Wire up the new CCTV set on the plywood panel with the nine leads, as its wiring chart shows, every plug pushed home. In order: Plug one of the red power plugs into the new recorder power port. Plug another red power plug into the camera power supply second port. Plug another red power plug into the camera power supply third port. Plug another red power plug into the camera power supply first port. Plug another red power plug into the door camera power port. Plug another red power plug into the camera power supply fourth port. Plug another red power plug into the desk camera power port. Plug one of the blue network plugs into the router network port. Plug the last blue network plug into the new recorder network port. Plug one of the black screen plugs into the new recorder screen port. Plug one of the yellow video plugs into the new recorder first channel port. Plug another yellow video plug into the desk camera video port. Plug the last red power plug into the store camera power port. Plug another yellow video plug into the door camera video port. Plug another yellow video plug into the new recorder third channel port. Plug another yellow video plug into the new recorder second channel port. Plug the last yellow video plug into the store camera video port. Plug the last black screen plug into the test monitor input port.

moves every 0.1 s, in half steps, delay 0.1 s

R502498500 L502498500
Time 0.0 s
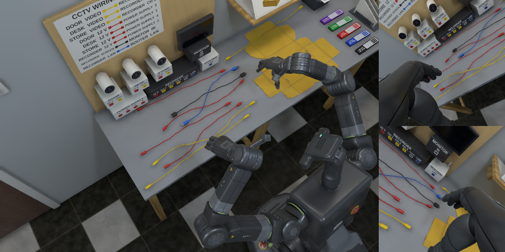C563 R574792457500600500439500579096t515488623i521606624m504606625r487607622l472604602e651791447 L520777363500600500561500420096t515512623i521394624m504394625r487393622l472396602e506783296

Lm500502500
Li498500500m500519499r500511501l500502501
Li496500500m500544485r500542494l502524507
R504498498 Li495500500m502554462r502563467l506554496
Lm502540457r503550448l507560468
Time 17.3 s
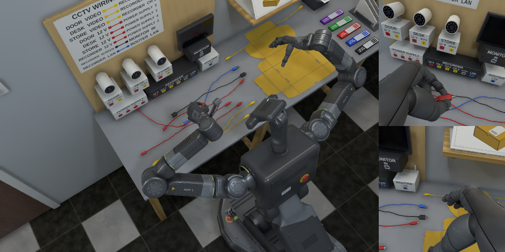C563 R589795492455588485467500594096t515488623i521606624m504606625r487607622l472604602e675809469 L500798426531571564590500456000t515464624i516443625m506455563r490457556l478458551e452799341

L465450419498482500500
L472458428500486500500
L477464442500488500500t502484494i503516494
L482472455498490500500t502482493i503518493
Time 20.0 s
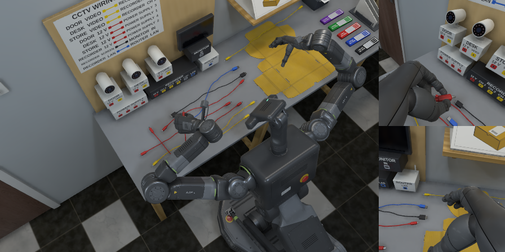C563 R589796492455588485467500594096t515488623i521606624m504606625r487607622l472604602e675809469 L479806421495571570600500508000t515464624i516442625m506455562r490457556l478458551e454795337

L468568555500462500500t502479492i503521491e516462571
L468570555500462500500t503478491i504522490e520462577
L468570557500464500500i501521490e528458580
L466568557502464500500t506481492i497519491e535462585
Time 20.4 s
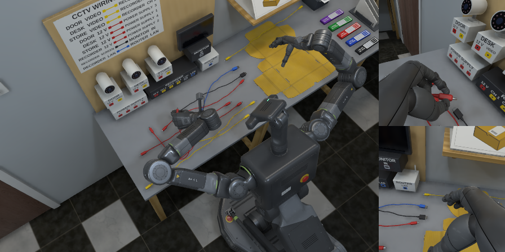C563 R589796492455588485467500594096t515488623i521606624m504606625r487607622l472604602e675809469 L472821433476571566594500534000t512462623i523444625m506455562r490457556l478458551e457787351

L466566555502464500500t508482493i499518492e532486594
L468570555500464500500t509483494e530500596
L466570557500464500500t509484494i501516493e532510596
L463562561500468500500t506484494i502515494e529522588
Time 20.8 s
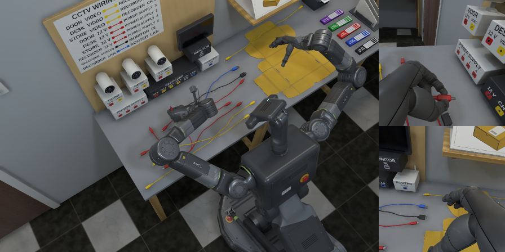C563 R589795492455588485467500594096t515488623i521606624m504606625r487607622l472604602e675809469 L464836445460571558582500557000t513464623i516443625m506455562r490457556l478458551e464783370

L463550561500476500500t503485494i502514494e522532572
L462536557t501485494
L464522553502496500500t501484494i503516494
L467508545t502480492i504520492
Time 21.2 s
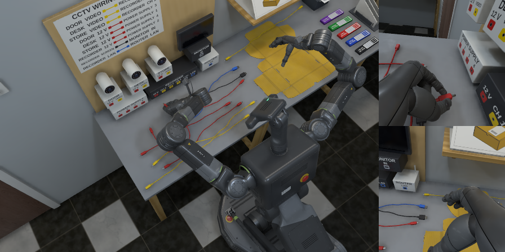C563 R589796492455588485467500594096t515488623i521606624m504606625r487607622l472604602e675809469 L456847458450571550570500571000t517464623i516442625m506455562r490457556l478458551e469788386

L475500534t502479491i504521491
L487498517t502478491i501522490
Lt503485495i498515494
Lt504491498i502509498
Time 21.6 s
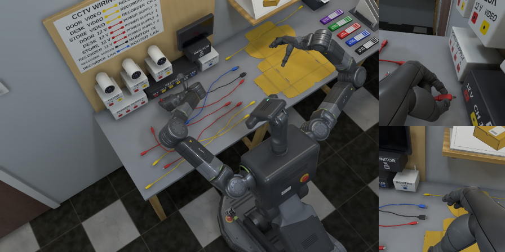C563 R589796492455588485467500594096t515488623i521606624m504606625r487607622l472604602e675809469 L451849465449571550570500571000t515463623i516443625m506455562r490457556l478458551e471791390

Lt503492498i501508498
hold
Lt501494498i501507497m500500501
Lt501495499i501506498r500500501l500500501
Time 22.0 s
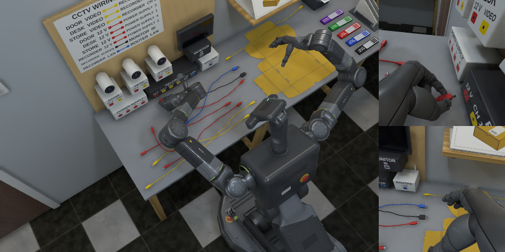C563 R589796492455588485467500594096t515488623i521606624m504606625r487607622l472604602e675809469 L451849465450570550570500571001t516464624i516442626m506455562r490457556l478458551e471791390

Lt500496499i501505498m500500502r500501502
L498498498500504500500t500494498i501506498m500500502l500501502
L488498501500516500500
L480496504500530500500t500493498i501508498l501500500
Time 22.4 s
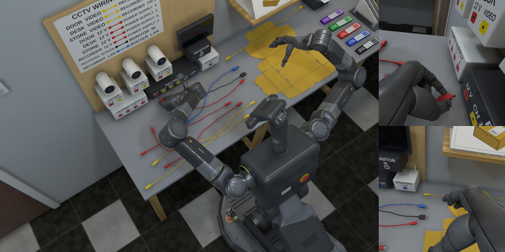C563 R589796492455588485467500594096t515488623i521606624m504606625r487607622l472604602e675809469 L451849466450570551571500570001t516465624i516442625m506455564r490458557l478459552e471791390

L480496504500534500500t500492498i501509498r500500499
L484498501500528500500t500491497i501510497m500500499r500499499
L492498501500516500500r500499498l500500499
Lt501493498i501507498
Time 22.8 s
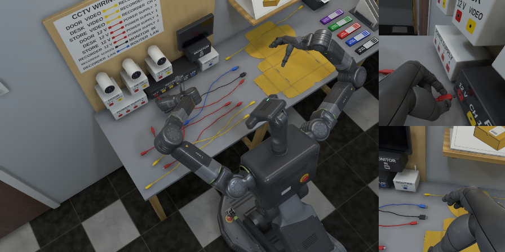C563 R589795492455588485467500594096t515488623i521606624m504606625r487607622l472604602e675809469 L448849467462571559584500554001t515464624i516442626m507455564r490458557l479459552e466790382

L500498498500502500500i501506498r499500500
Lt501494498m500500501l500500501
Li501505498r500501502
Lm500500502l501500502
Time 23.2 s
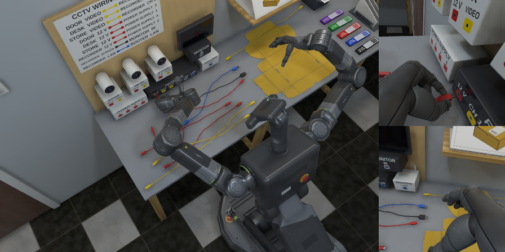C563 R589796492455588485467500594096t515488623i521606624m504606625r487607622l472604602e675809469 L447849467463571560586500552001t515465624i516442626m507455564r490457557l478459551e465790381

Lt500494498i501506498
L498498498t500492498i501508497l501500500
Lt500491498i501510497m500500499r500499499l500500499
Lm500500498r500499498
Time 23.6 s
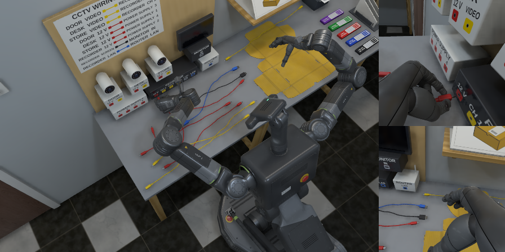C563 R589796492455588485467500594096t515488623i521606624m504606625r487607622l472604602e675809469 L447849467463571560586500552001t515464624i516442625m507455566r490458558l479459553e465790381

Lt501490497i502510497l500500499
Lt501491497i502509497m500500498
Lt500493498i501507498
L500498498500496500500t500494498i500506498m500500501
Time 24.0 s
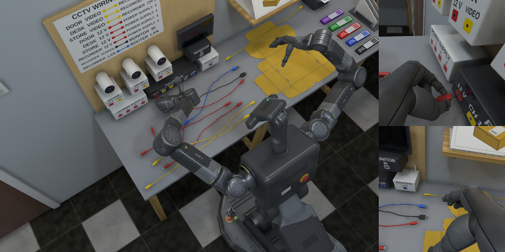C563 R589796492455588485467500594096t515488623i521606624m504606625r487607622l472604602e675809469 L447849467463571560586500552001t515464624i516442626m507455564r490457557l478459552e465791381

L500500498500490500500r500500501l500500501
L500500502500490500500t501495498i501506498m500500502
L496500506i501505498m500500502r500501502
L494498506i501506498l501501501
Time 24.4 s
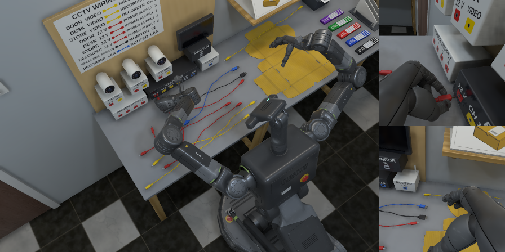C563 R589796492455588485467500594096t515488623i521606624m504606625r487607622l472604602e675809469 L447849468460571558583500556001t514465624i516442625m507455564r490457557l478459552e466791384

L493498507t500492498i501507498
L494498504t501490497i502510497m500500499r499499499l500500499
L494498504t501489497i502511497m500500498r499499498
L496498504t502490497
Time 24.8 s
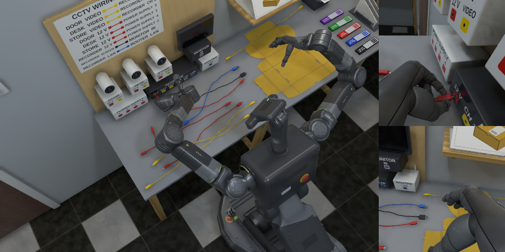C563 R589796492455588485467500594096t515488623i521606624m504606625r487607622l472604602e675809469 L446849469460571558583500556001t514464624i516442625m507455566r490458558l479460553e467792385

Li501511496m500500498l500499499
Lt503489497i502513496r500499499
L498498500i502513495
Lt503487496
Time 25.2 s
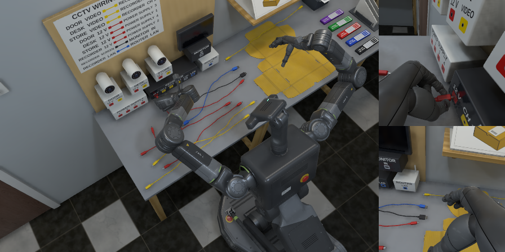C563 R589796492455588485467500594096t515488623i521606624m504606625r487607622l472604602e675809469 L445849470460571558582500557000t514464624i516442626m507455563r490457557l478458551e467792385

Lt503488496
L500498502i502512496
L500496504502498498500t503484495i502516494
L498498506506492494500t505475489i505525488m500500501r500501500
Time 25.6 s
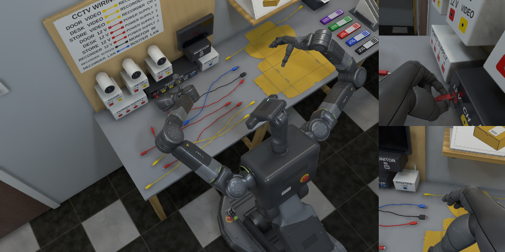C563 R589796492455588485467500594096t515488623i521606624m504606625r487607622l472604602e675809469 L445849470460571558583500556000t514464624i516442625m507455563r490457556l478458551e467792385

L497498510509484489500t505472487i506529485
L497498512509480487500t506472487i506530485m500499500
L495500514509482487500r500500499
L493500515507488491500r500499499
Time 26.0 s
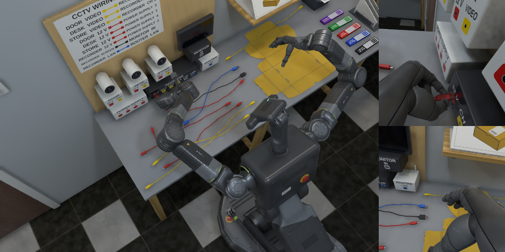C563 R589795492455588485467500594096t515488623i521606624m504606625r487607622l472604602e675809469 L445849471459571557576493564000t512462623i516442625m507455564r490457556l478458551e468793388

L493500515506494496500
hold
hold
hold
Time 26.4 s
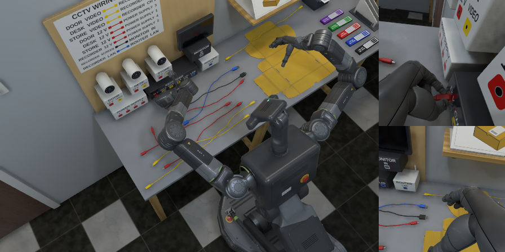C563 R589796492455588485467500594096t515488623i521606624m504606625r487607622l472604602e675809469 L445849472458571556571487569000t511461623i516442626m507455563r490457556l478458551e469794389

L498500500
L500498496500500500500t507480492i504523490
L500498496t502493498i501508498
Lt499500500i499499500
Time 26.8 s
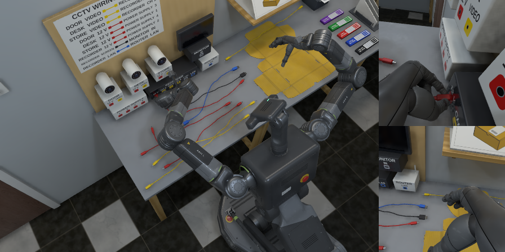C563 R589796492455588484467500594096t515488623i521606624m504606625r487607622l472604602e675809469 L445849472458571556571488569000t513462623i517442626m507454563r490457556l478458551e468794389

Lt499501500i499499500
Lt499501499i499499499
Lt500502499i500499499
Lt500506500i499495499m500501502r500501501l500501501
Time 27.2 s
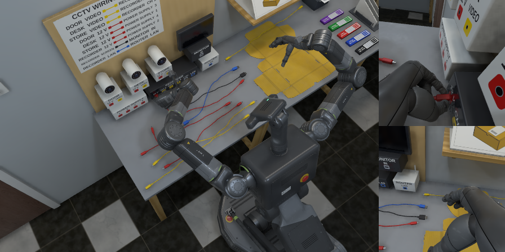C563 R589796492455588485467500594096t515488623i521606624m504606625r487607622l472604602e675809469 L445849472458571556572488569002t511464623i515439626m507454563r490457556l478458551e468794389

Lt502510501i499492500m500500502r500501502l500500503
Lt503508501i500494500m500501504r500502506l500501504
Lt503504501i500498500m499501507r500501504l502503504
Lr500503504l501502504
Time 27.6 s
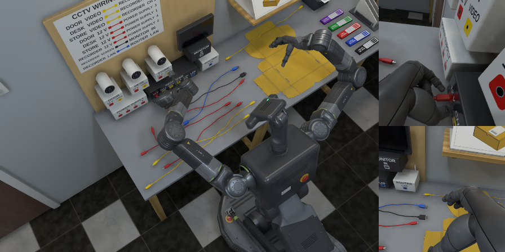C563 R589796492455588485467500594096t515488623i521606624m504606625r487607622l472604602e675809469 L445849472458571556572488569014t514473624i515432625m507456567r490459560l478459554e468794389

Lm500499504r500502504l501501504
Lm500500502
Lt501501500m500500502
Lr500499501
Lt502501500m500500502r500499501
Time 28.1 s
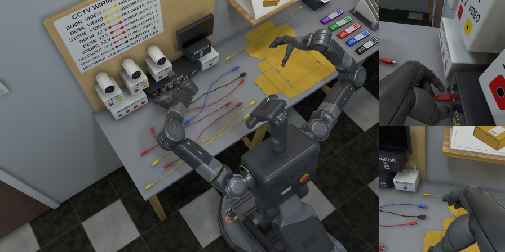C563 R589796492455588485467500594096t515488623i521606624m504606625r487607622l472604602e675809469 L445849472458571556572488569014t514473624i515432625m506456573r490460565l479461559e468794389

Lt502501501r500499501
hold
L505492488t502502501i500499500
L516482473
L525474456500504500500t500501500
L529474439498514502500e484466445
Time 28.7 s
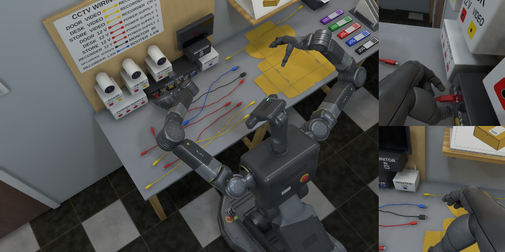C563 R589796492455588484467500594096t515488623i521606624m504606625r487607622l472604602e675809469 L446847470458571557572488569016t516475625i515431625m506456574r490460566l479461559e468792387

L527480434496524506500i500501500e479472437
L521490438497528508500e474484432
L517494442497530508500
L516500447494532506500
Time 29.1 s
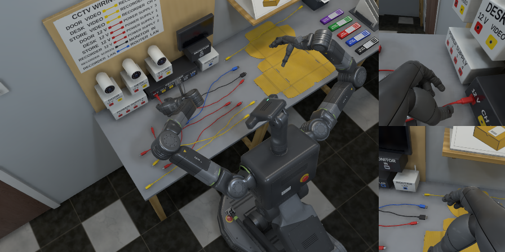C563 R589795492455588485467500594096t515488623i521606624m504606625r487607622l472604602e675809469 L452843457464570561581492558016t516475625i515432625m506456574r490460566l479461559e463787374

L514496453496530506500
L513498457498524506500
L511498463498520504500
L508498471498516504500
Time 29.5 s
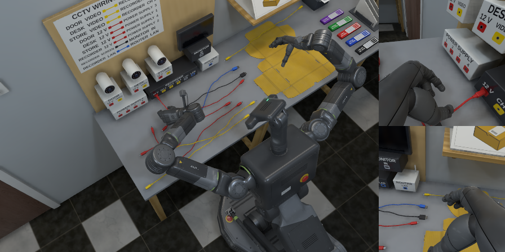C563 R589796492455588485467500594096t515488623i521606624m504606625r487607622l472604602e675809469 L456843448474570566592497539016t516475625i515432625m506456574r490460566l479461559e459787360

L505496482498510502500e490512475
L503498492
L500498498500502500500
L500500498
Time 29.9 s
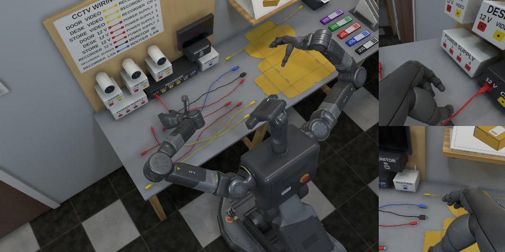C563 R589795492455588485467500594096t515488623i521606624m504606625r487607622l472604602e675809469 L457843444478571567595499532016t516475625i515432625m506456574r490460566l479461559e457789354

hold
B499501500
B495508500
B488521501
